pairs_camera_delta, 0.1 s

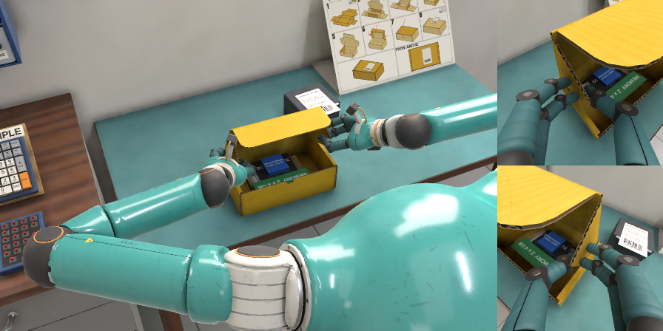R 185 -72 1256, -65 -1 76, 54 -71 45, 3, tips 0 -9 145, 12 16 148, -12 6 146. L -29 -11 1202, 18 -22 96, 95 30 -11, 10, tips 0 12 146, 12 -22 149, -12 -9 146. Base. Camera 952, -4 -73 -69

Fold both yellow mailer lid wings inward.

R: position x=-3 y=+4 z=+2 rotation rx=-0.6 ry=-0.4 rz=-1.2 grip=-3 thumb thumb_x=+0 thumb_y=+12 thumb_z=-6 index index_x=+0 index_y=-19 index_z=-7 middle middle_x=+0 middle_y=-5 middle_z=-2 | L: position x=+0 y=-1 z=+2 rotation rx=-0.1 ry=+0.0 rz=+0.3 grip=+14 thumb thumb_x=+0 thumb_y=+8 thumb_z=+0 index index_x=+0 index_y=-2 index_z=-2 middle middle_x=+0 middle_y=-10 middle_z=+0 | base forward=+0 left=+0 turn_left=+0.0
